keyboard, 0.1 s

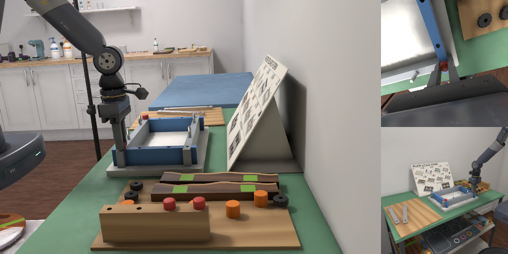R -208 294 886, 1 100 0, -10 0 -100, 19. Base. Camera 379, -2 28 96, 100 7 0

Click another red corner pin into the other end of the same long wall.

> f2 x19
